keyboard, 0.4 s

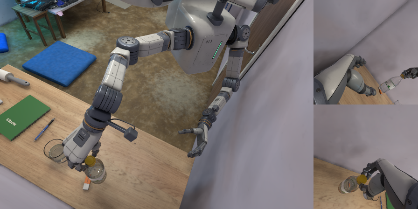R -131 537 160, -3 100 -1, -62 -3 -78, 20, tips 16 24 124, 26 62 125, 5 57 125, -10 43 56, -22 41 51. L 230 662 291, -94 -2 -34, -34 3 94, 85, tips 15 3 125, 21 -97 125, 4 -97 125, -12 -97 121, -28 -98 106. Camera 792, 12 80 58, 99 -15 0

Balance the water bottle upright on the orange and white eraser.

R> a37 f9 s10 k1 j1 x15 middle 0 1 0
